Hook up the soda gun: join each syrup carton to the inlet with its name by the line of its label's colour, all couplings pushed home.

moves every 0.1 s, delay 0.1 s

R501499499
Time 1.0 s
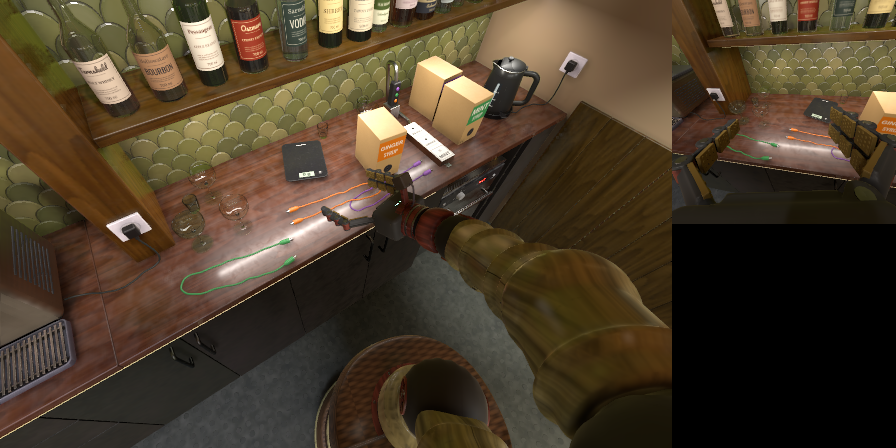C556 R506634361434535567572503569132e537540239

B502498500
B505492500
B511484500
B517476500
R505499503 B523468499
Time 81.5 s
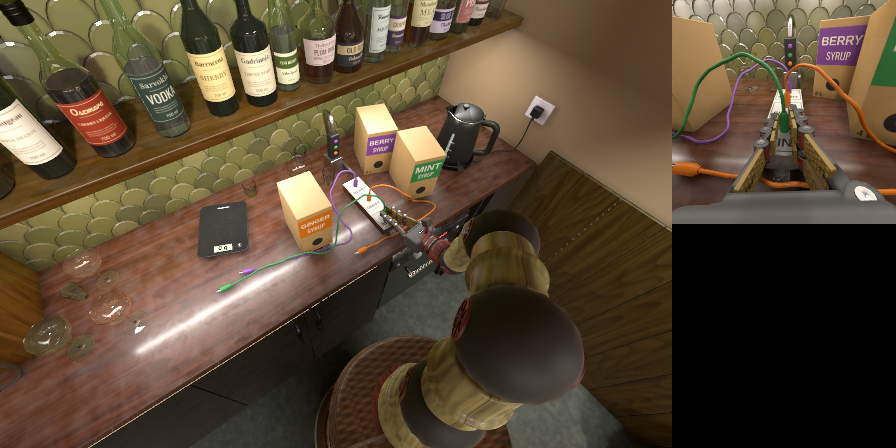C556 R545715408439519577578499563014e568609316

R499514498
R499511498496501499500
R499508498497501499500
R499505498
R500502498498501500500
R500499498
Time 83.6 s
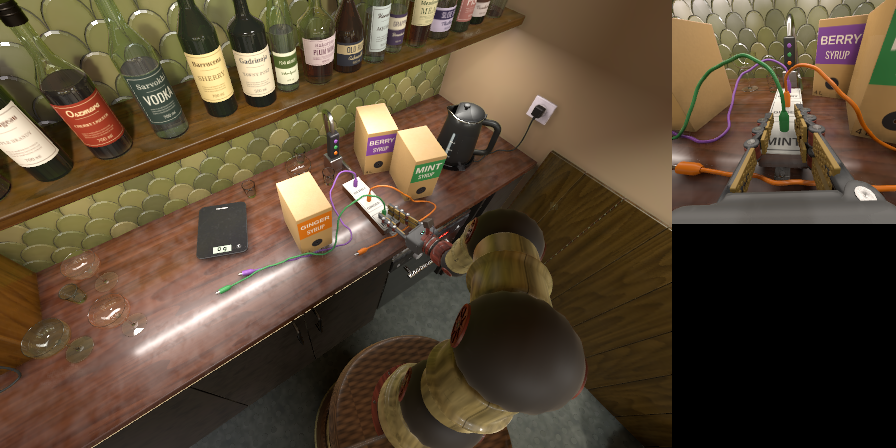C556 R546714405439520577578500562033e567607311

R510494485502498499500
R508493485506494496500
R505493485510489492500
R499491483514485489500
R493489478517482487500
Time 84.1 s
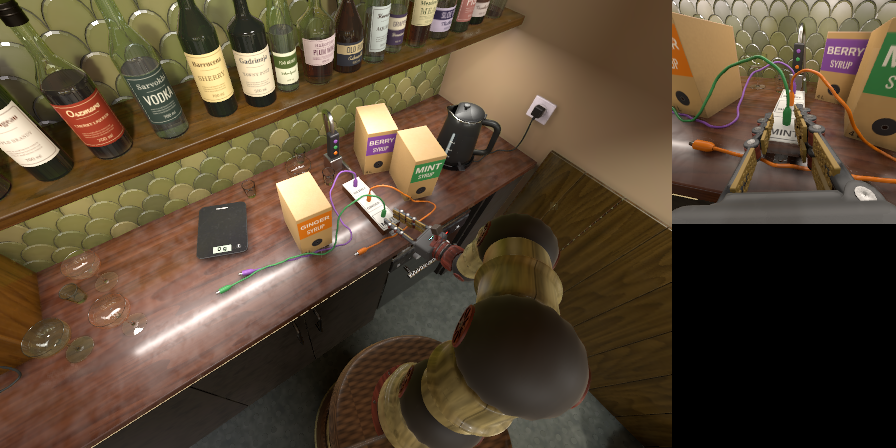C556 R549712398433518572571488569033e571607309

R485488474520480486500
R478488472521479486500
R470490472521478486500
R464491472520478486500
R459493472521478487500
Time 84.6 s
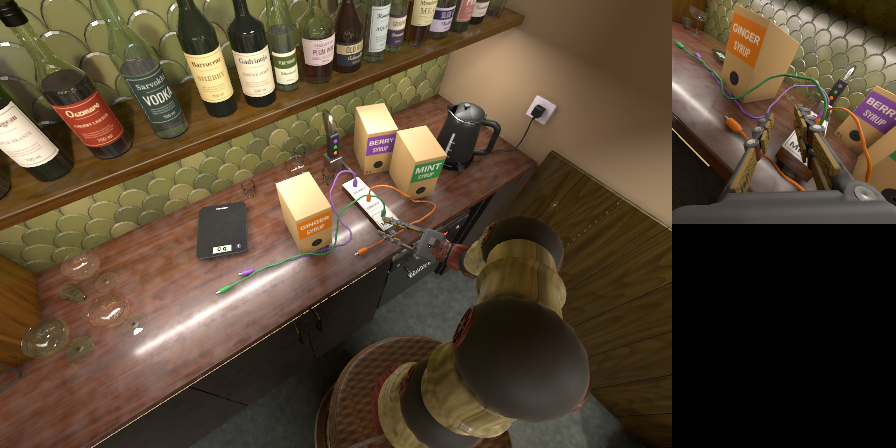C556 R539708385415515551537449578033e572606308

R455494471521478487500
R452496471521477487500
R450496472521477487500
R448496471521477488500
R446496471522478489500
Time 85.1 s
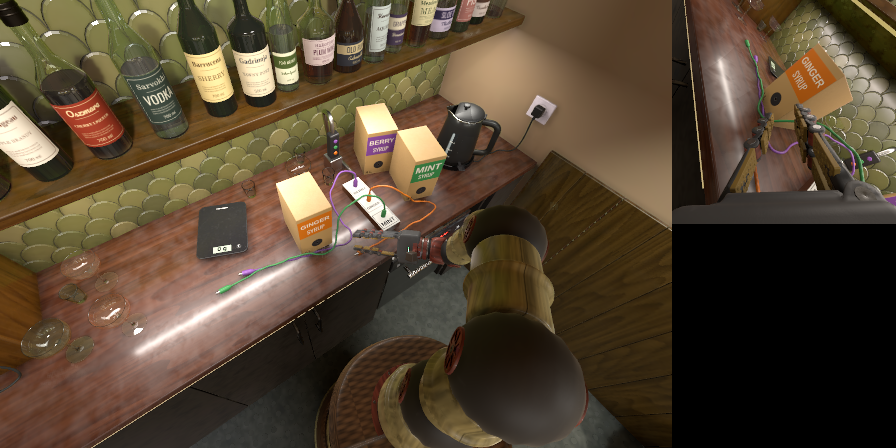C556 R517706372405523523496420560033e564601308

R445496471522478490500
R445497471521477490500
R446497470521477490500
R446497471521477491500
R446497471521477491500
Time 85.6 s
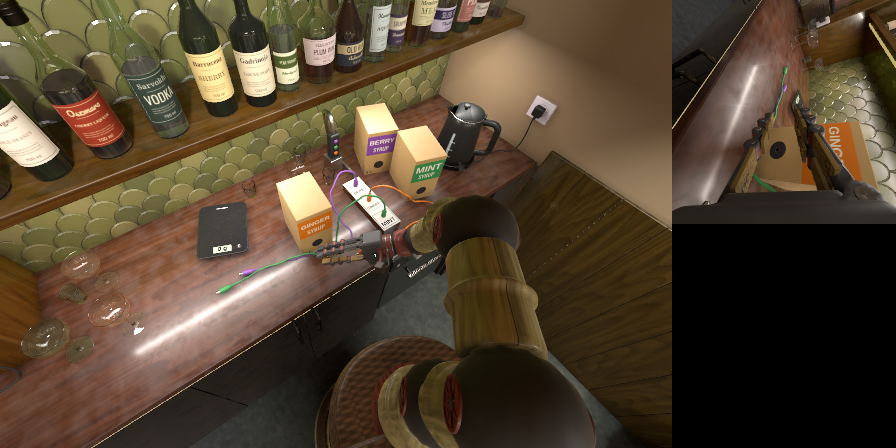C556 R491705358407536497464409519033e549593307

R446497472521476492500
R448497473521476492500
R449498474521476493500
R450498477521476493500
R451498479521475494500
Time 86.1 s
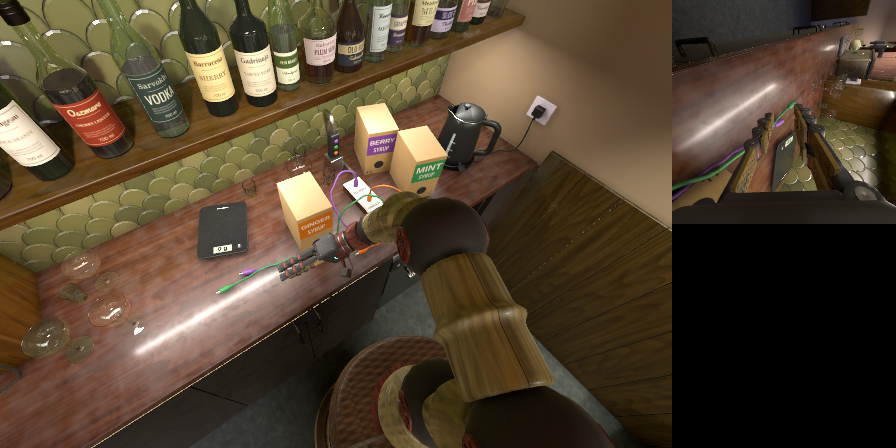C556 R465705346419553477454417469033e535586300

R453498483521475495500
R455498486520475495500
R457499491519475495500
R459499495519474495500
R462500498519474495500
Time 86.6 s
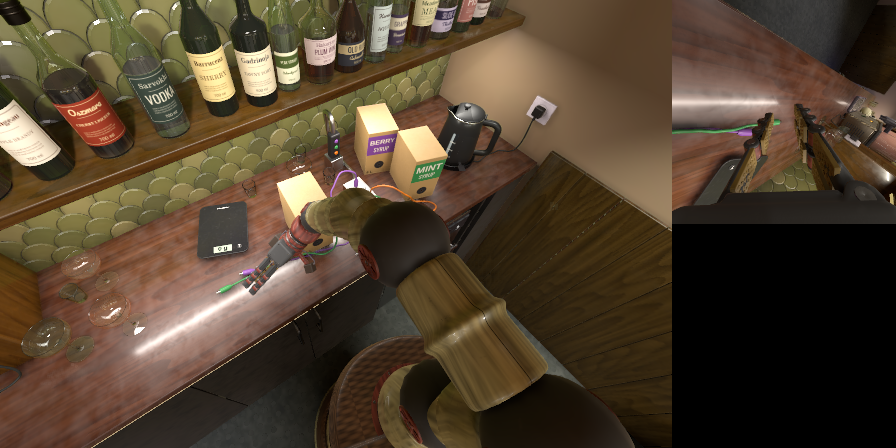C556 R442706339438571467470439427033e522583297

R464500501519474496500
R467501503519475496500
R469501504519475496500
R472500504519474496500
R475500505519474495500
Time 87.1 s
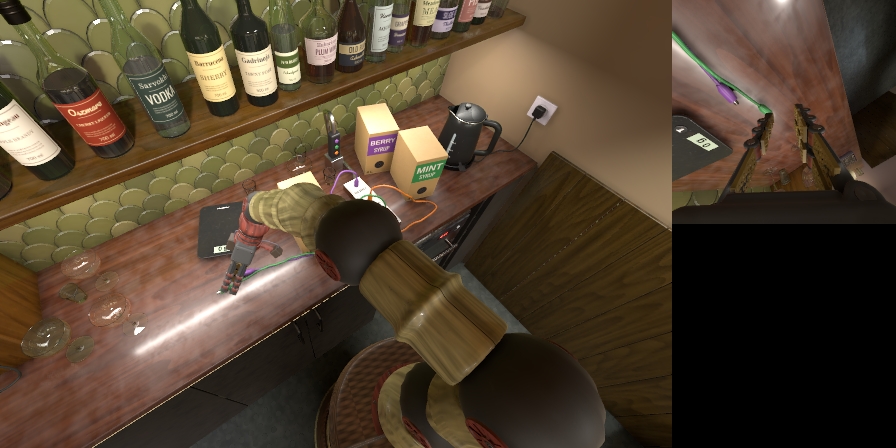C556 R425707341460586469505469405033e509584298

R480501505518475495500
R484501504518476496500
R491500503516478496500
R496499501513482497500
R499498501509488498500
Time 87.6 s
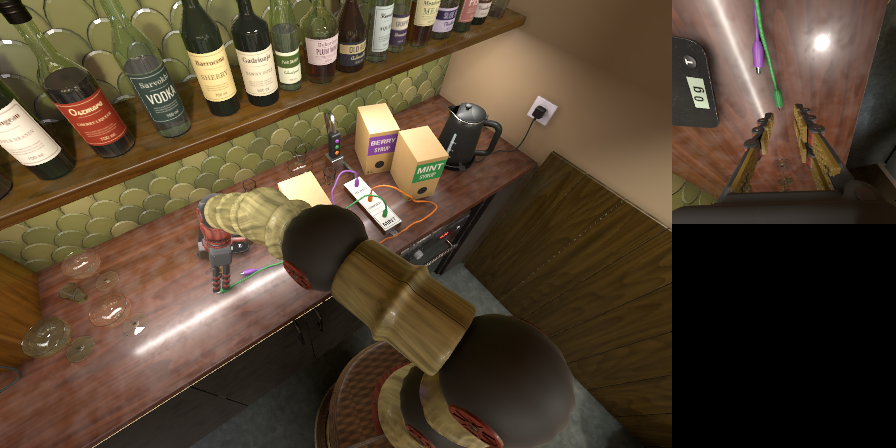C556 R417708344479596484543495410033e499585297

R501499500505493499500
R501499500502497499500
R501499499501499500500
R501498499
hold
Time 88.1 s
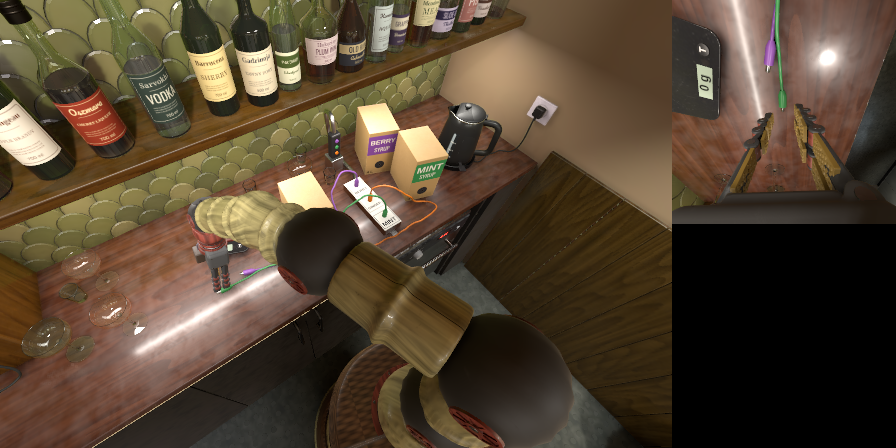C556 R416708344481598489552500414033e497585295

hold
hold
hold
R503499500
R504499499
R504498499
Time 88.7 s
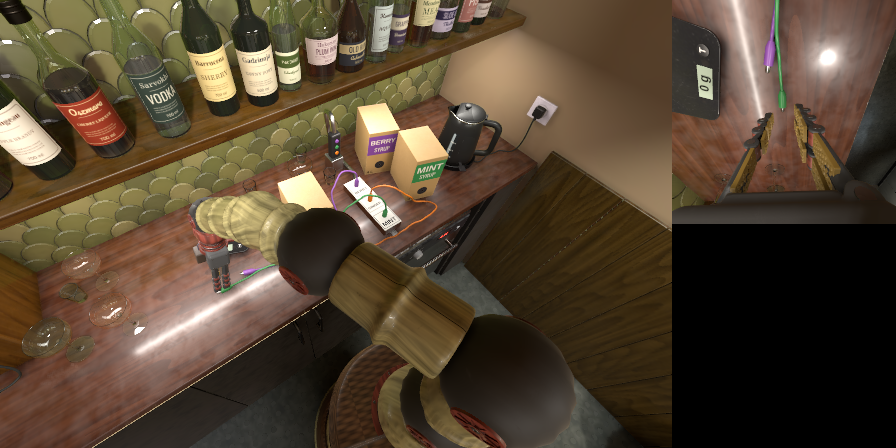C556 R416708344481598489552500414033e497585295

hold
Re485484512
hold
R501499500
R502502500
R503507501
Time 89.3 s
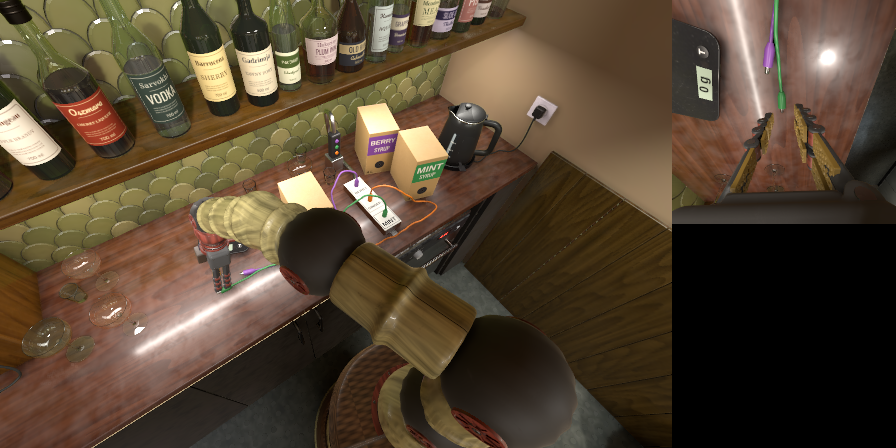C556 R417708344481598489552500414033e498585295

R505515503500501499500
R505521504
R505524504
R503522502501501500500
R503518500
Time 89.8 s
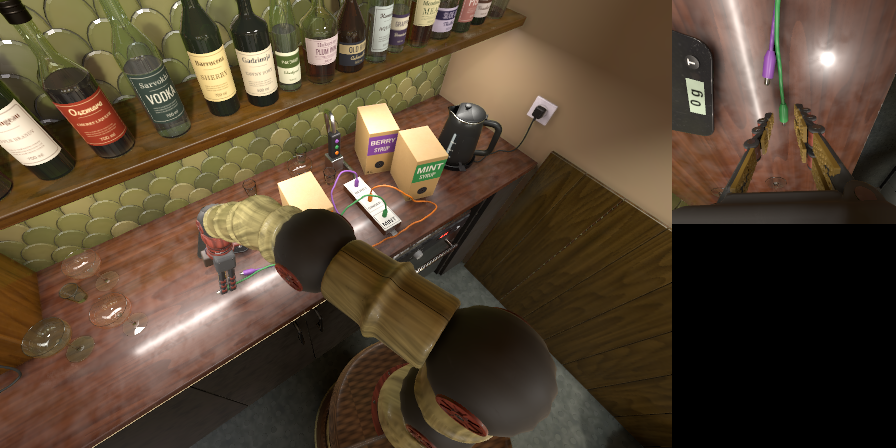C556 R418718346482598488551499414033e495589298

R502513499
R502508499
R501505499
R501503499500500501467
hold
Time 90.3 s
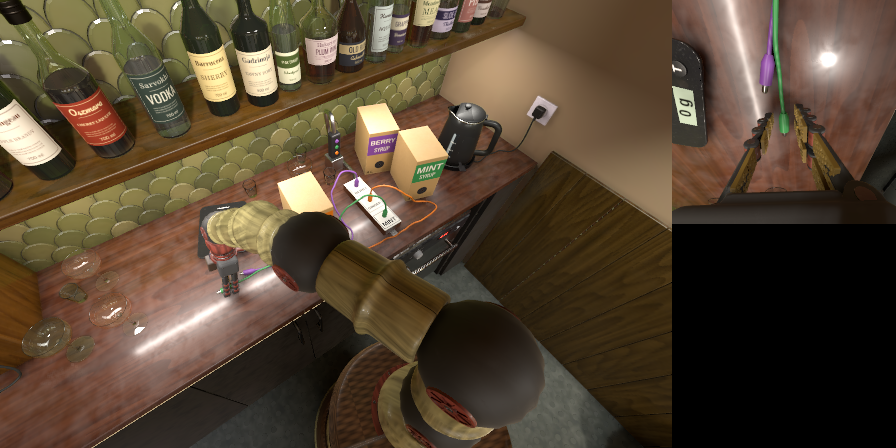C556 R418723346482598489550500414033e493592300

hold
hold
hold
hold
hold
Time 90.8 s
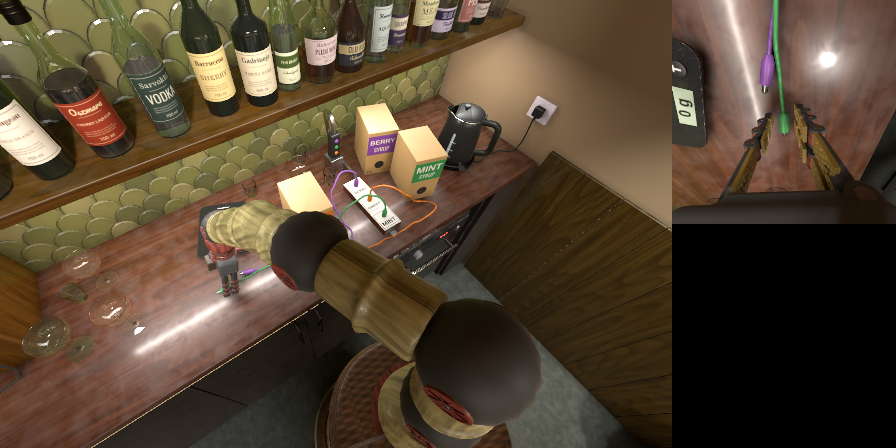C556 R418723347483598489550499414034e493593300

hold
R500502501
hold
hold
hold
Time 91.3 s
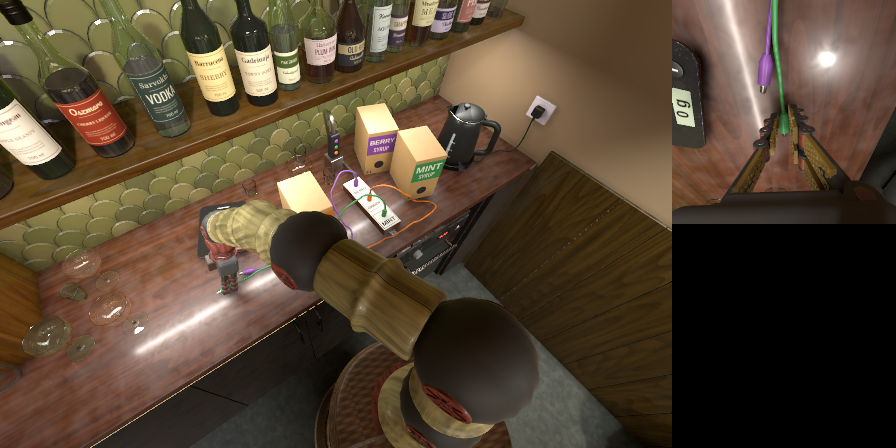C556 R418724347483598488550498413015e492593301

hold
hold
R501497500
R501492500
R501482500500501501500
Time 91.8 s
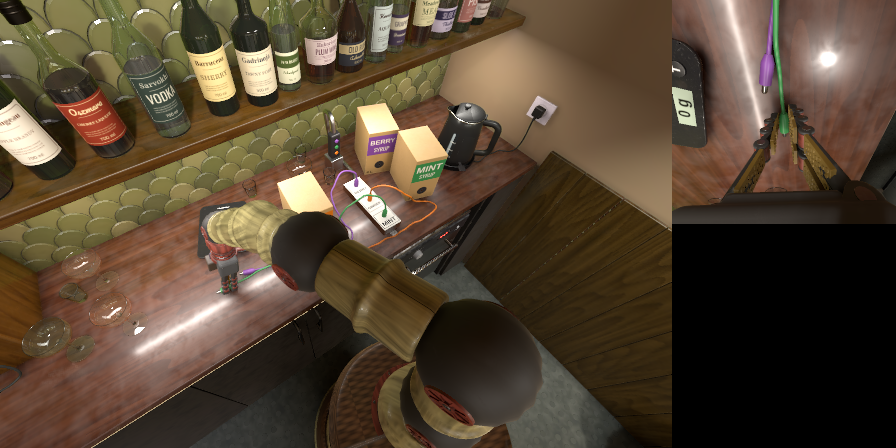C556 R418723347482598489550500414014e493593300

R503473498499503502500
R507466497497506504500
R512463497496510507500
R521458498494513509500
R530455497493514509500
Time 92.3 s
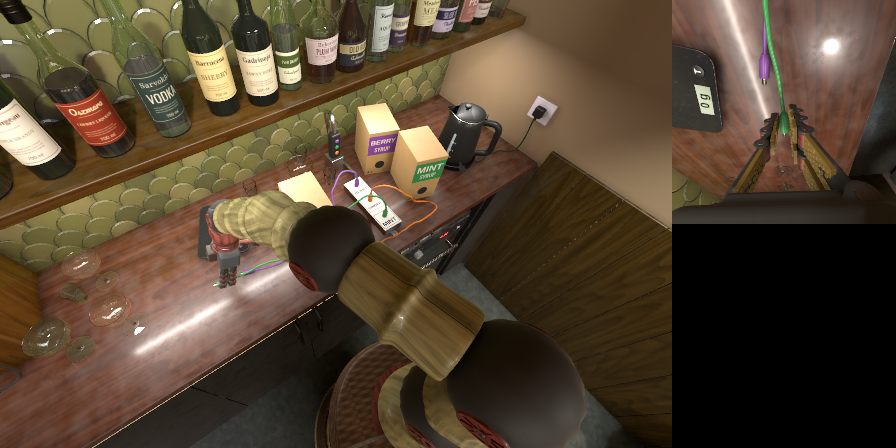C556 R421710346473596488541500409014e501584296

R537455497493514509500
R540458497494513508500
R543461497494512507500
R545462498494512506500
R547464498494512505500
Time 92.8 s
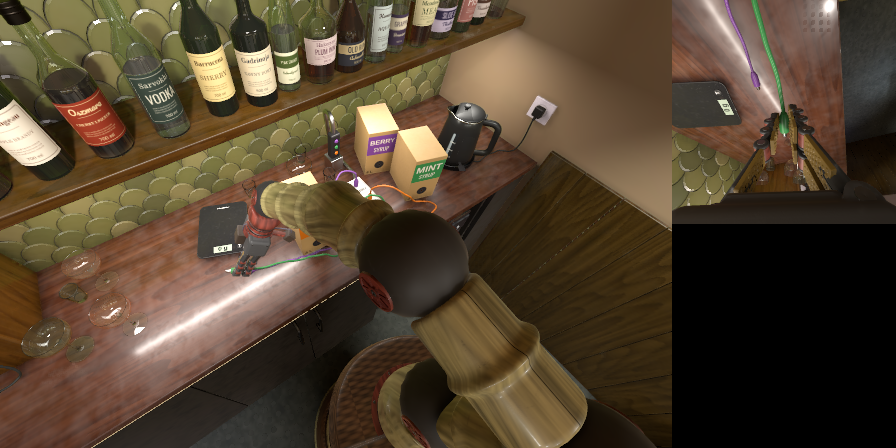C556 R439689344456589487519495402014e521572285

R548466499494511505500
R549468501495511505500
R550471505495512505500
R551474510496513505500
R552478514496513505500
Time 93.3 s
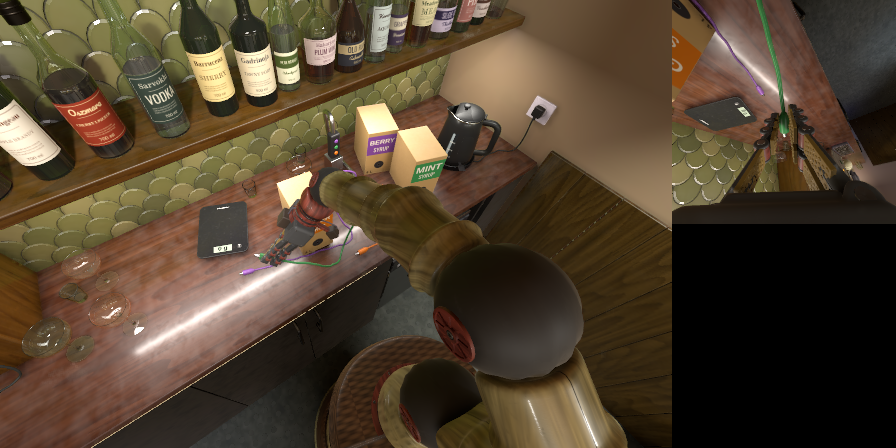C556 R462674345444583491499488401014e536565271

R553484519496513505500
R553488522496514505500
R553493525496514505500
R552496527497514504500
R552501528497513503500
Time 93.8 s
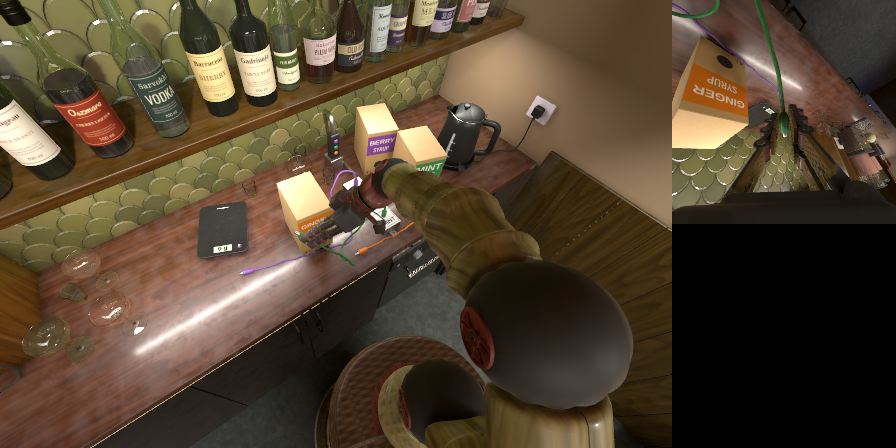C556 R488668355435576500477480405014e540563266

R551503529496513503500
R551506530496513503500
R550507531496513502500
R550509531496513502500
R549511531496513501500
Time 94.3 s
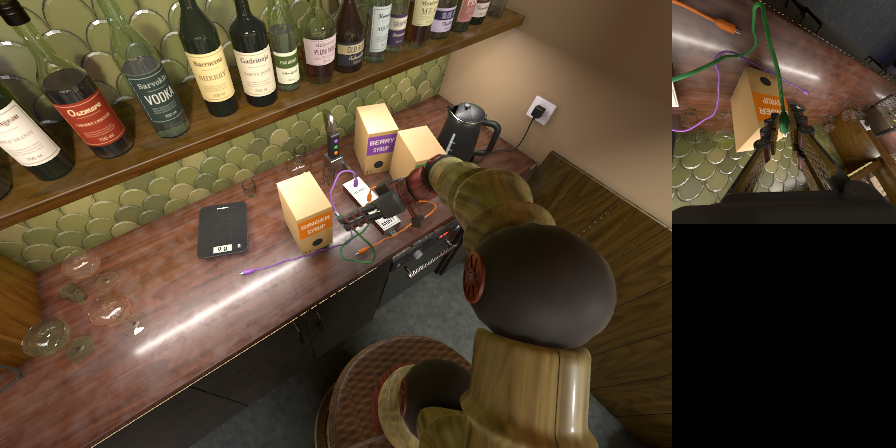C556 R512670370432573510458472414014e544564275

R548513531496512501500
R548514530495512500500
R548516529495511500500
R548517528494511499500
R548520527493511499500
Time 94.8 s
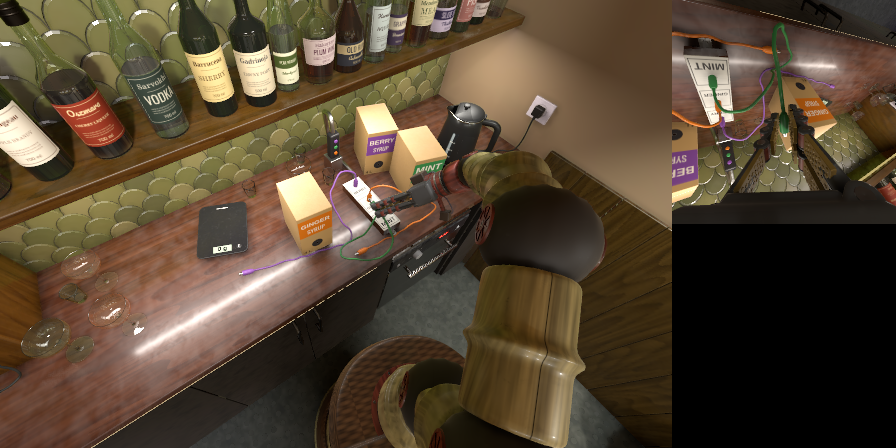C556 R536677385433572517443464426014e552569290

R548521526493511499500
R547523525492510499500
R546524524492509499500
R545526523490509499500
R544528523490509499500
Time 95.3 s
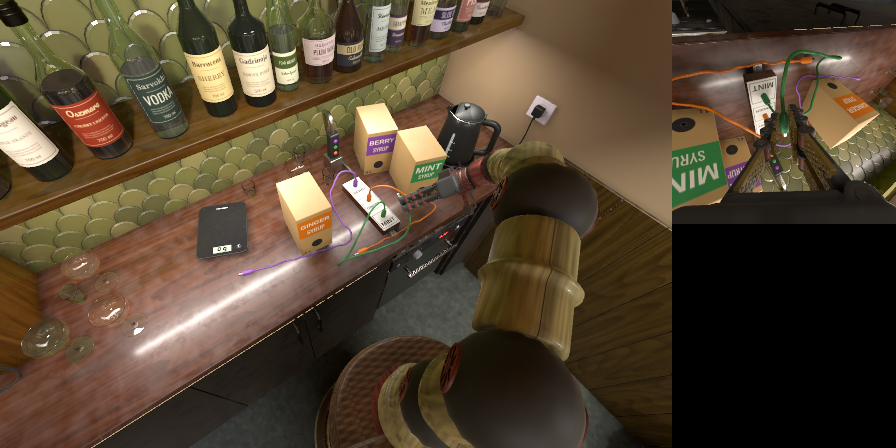C556 R559688397436575517432455442014e564577306

R542530523489509499500
R540532522488509499500
R537534522487509498500
R533535522487508498500
R527532519489507498500
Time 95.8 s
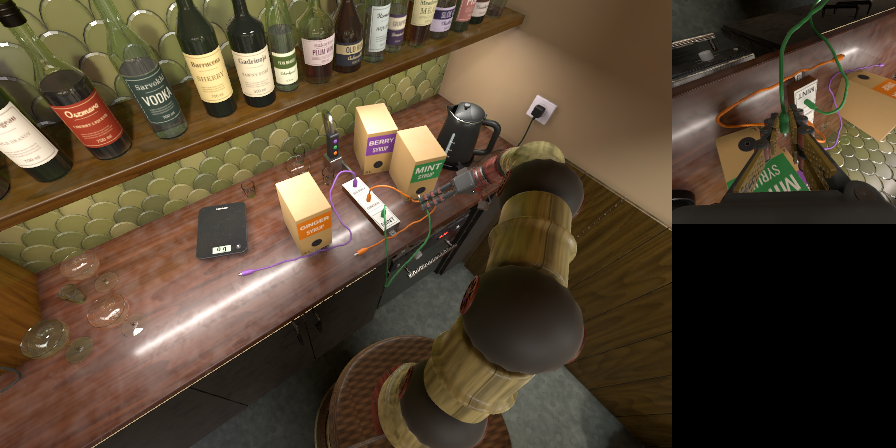C556 R579704409438578510425445464014e577592323

R520528515491506499500
R513519510494504499500
R506512505496502499500
R502504502
hold
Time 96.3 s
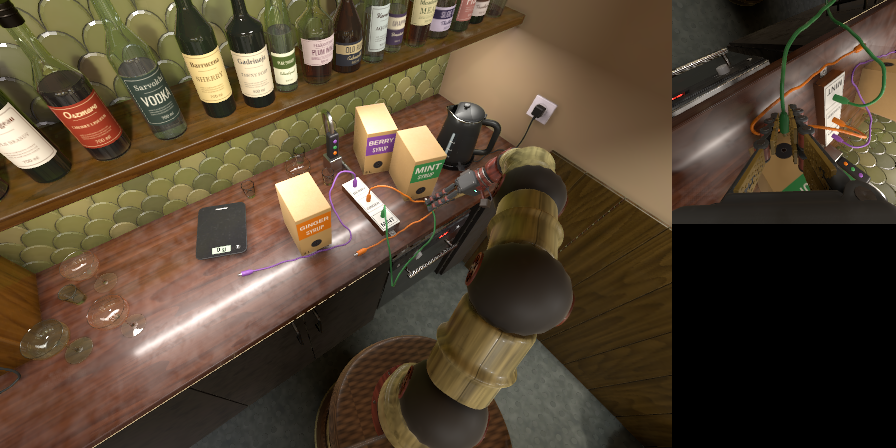C556 R587715415440580505422442476014e584606333

hold
hold
hold
hold
hold
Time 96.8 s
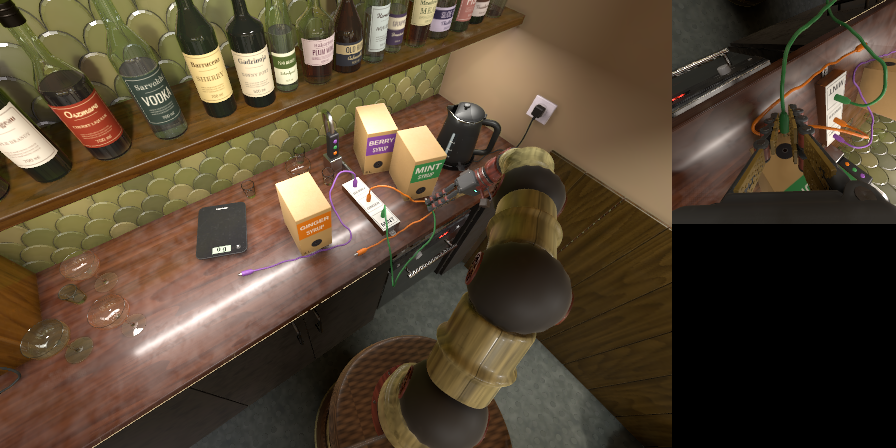C556 R587715415440580505422442477014e584606334

R498498498
hold
hold
R499498499
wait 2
R498498502500501500500
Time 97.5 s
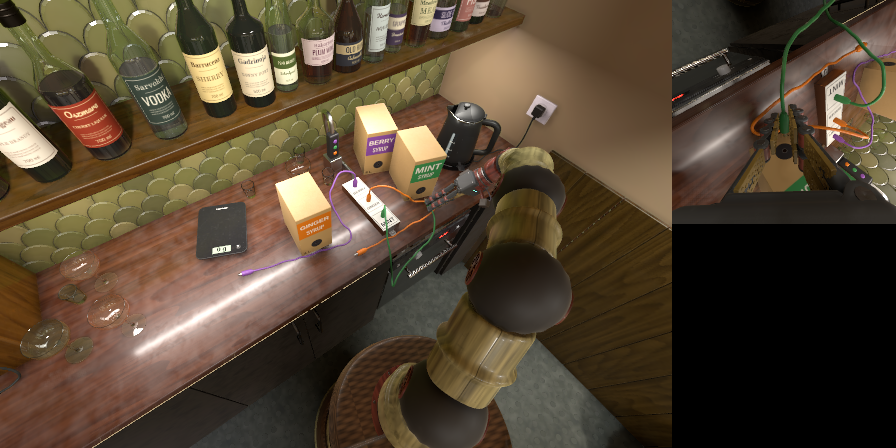C556 R587715415440580505422442477014e584606334

R497498507
R496498512
R495499514500501500500
R495498515
R495498513
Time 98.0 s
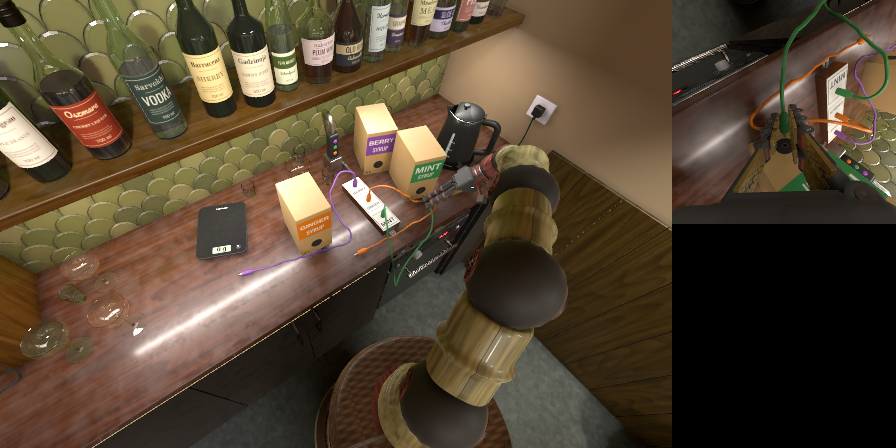C556 R586715420440580505422442478014e583608336

R496497511
R496498508
R496498507501501500500
R497497508
R496498510501501500500
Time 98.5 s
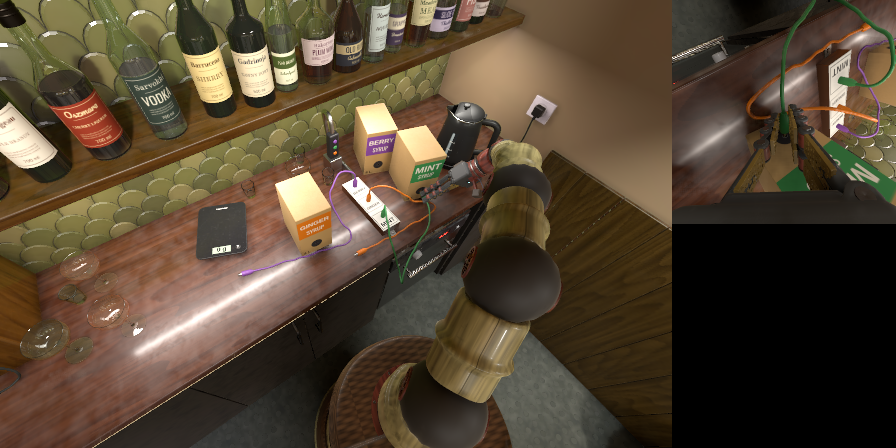C556 R584715425440580506421442478014e583611339

R496499511
R496499510502501500500
R496499510
R496499509502502500500
hold
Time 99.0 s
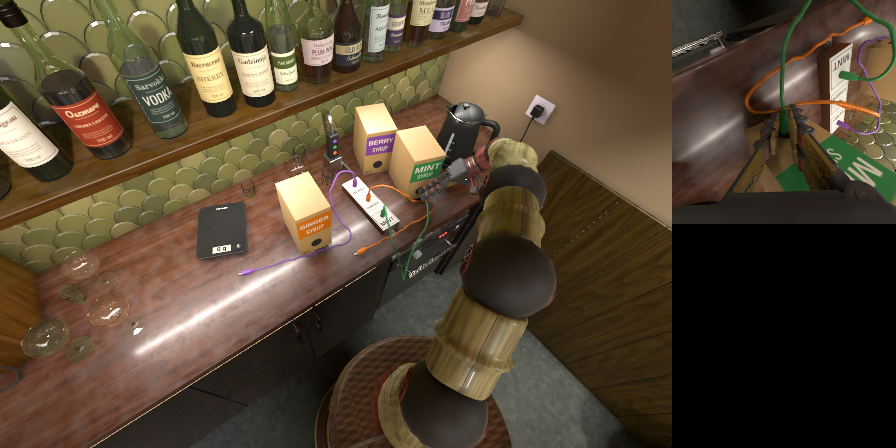C556 R583715429440579505422442478014e582613343

hold
R497499506
R498499503502501500500
R499499500501501499500
R499499498
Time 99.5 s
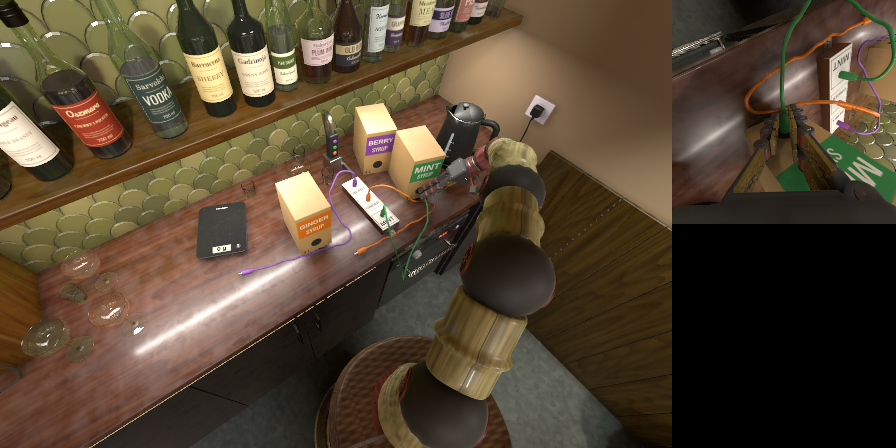C556 R583715429439579505422442478014e582613343

hold
R499499498500500500500
R499499498500500500500
hold
hold
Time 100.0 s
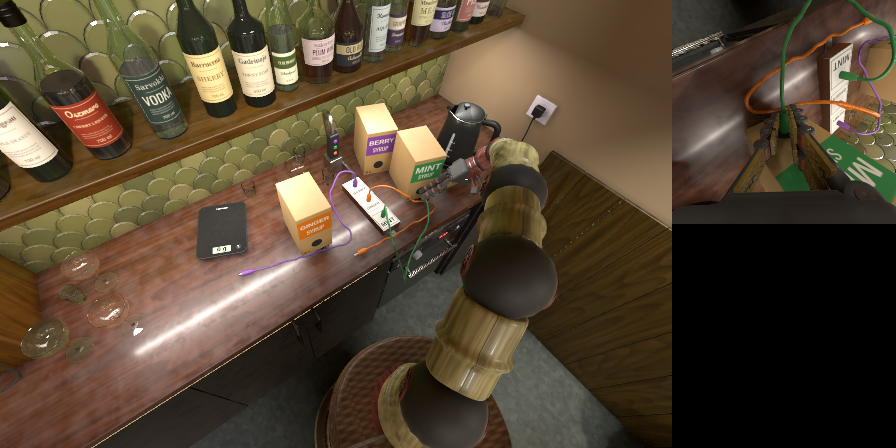C556 R584715428440580505422442478014e583612341

R499499498500500500519
hold
hold
hold
hold
hold
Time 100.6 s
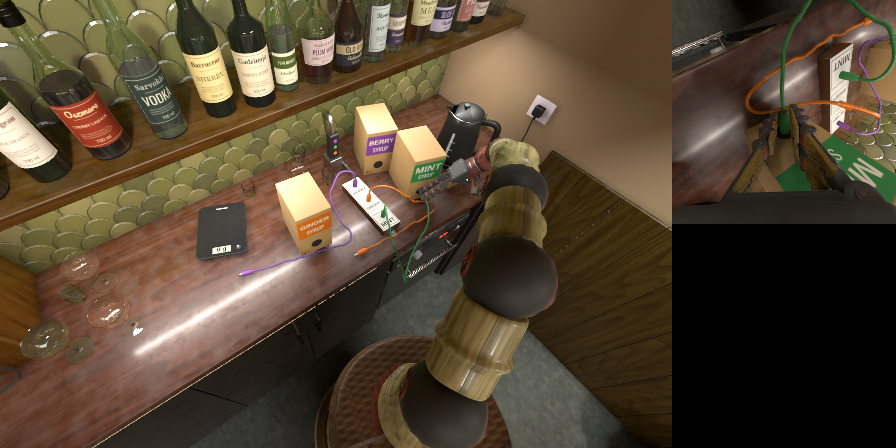C556 R584715427440580506422442478021e583612340

hold
hold
R501496498
R503492499
R507487499
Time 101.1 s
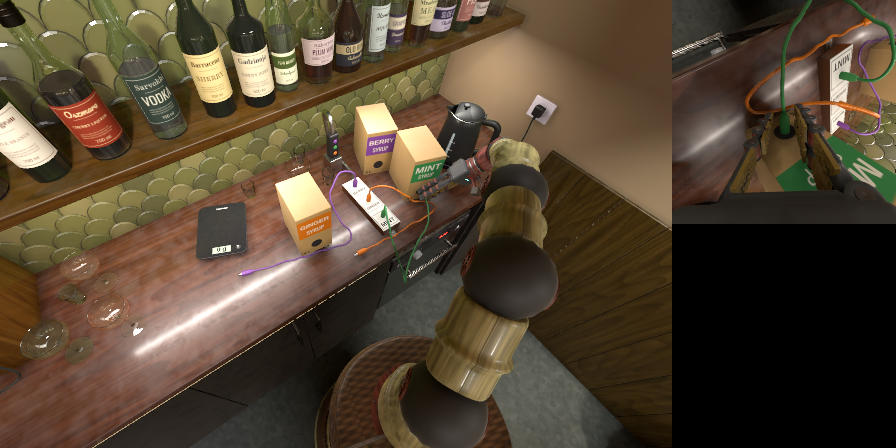C556 R584715427440580505422442478033e583612340

R509484499
R509483497503499499500
R506483495506497498500
R498479490509494498500
R487474484512492497500
